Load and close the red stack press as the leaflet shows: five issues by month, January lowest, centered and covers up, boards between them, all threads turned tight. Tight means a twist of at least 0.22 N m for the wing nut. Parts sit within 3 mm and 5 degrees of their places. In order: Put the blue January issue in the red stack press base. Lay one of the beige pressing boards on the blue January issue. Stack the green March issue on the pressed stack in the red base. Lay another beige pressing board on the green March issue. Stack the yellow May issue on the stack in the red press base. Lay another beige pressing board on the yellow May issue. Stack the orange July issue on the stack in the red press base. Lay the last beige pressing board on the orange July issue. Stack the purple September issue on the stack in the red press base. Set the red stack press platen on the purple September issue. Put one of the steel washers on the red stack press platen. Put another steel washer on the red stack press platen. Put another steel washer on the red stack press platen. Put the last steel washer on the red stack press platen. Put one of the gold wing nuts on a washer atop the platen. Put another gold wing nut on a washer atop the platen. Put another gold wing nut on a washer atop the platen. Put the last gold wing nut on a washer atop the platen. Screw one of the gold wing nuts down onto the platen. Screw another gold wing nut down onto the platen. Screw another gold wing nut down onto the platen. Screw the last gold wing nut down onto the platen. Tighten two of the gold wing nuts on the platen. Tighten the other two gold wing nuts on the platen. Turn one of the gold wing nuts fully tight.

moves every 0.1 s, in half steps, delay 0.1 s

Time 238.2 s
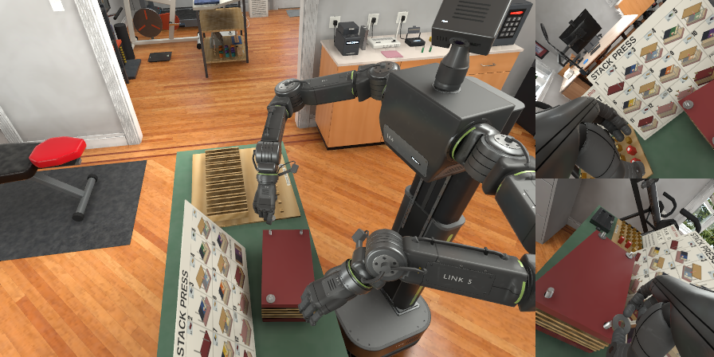C542 R501689411505600499483500401010t515523591i515553592m505538554r491536548l482535544e520637508 L527661330500600500598500519034t512484604i517438606m504438605r489437602l477435592e623613317

R498536487
R499522496
hold
R501502502t499503499
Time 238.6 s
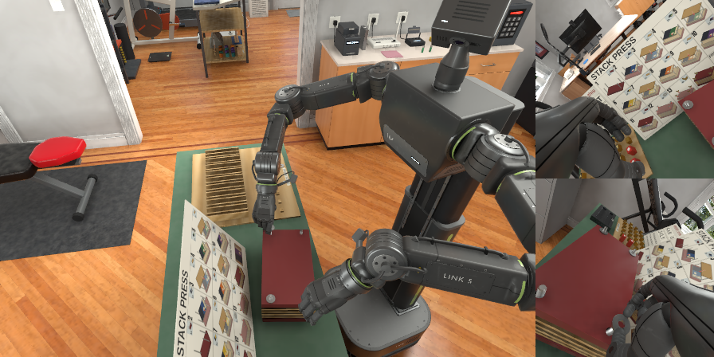C542 R500695408504600498483499401010t515523591i515553592m505538554r491536548l482535544e520640504 L527661330500600500598500519034t512484604i517438606m504438605r489437602l477435592e623613317

hold
hold
hold
hold
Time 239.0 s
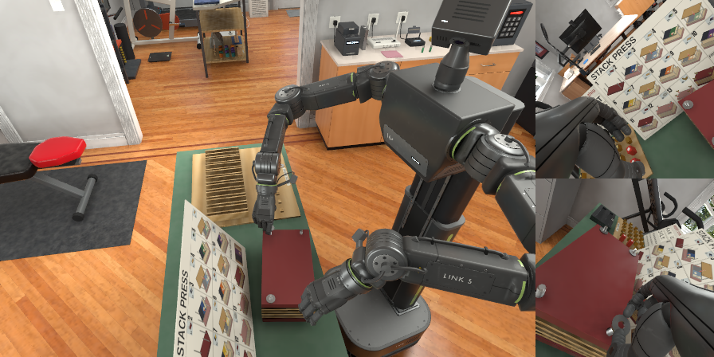C542 R500695408504600498483499401010t515523591i515553592m505538554r491536548l482535544e520641504 L527661330500600500598500519034t512484604i517438606m504438605r489437602l477435592e623613317

R501498504
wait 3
R502500503
R502502503
R502506503
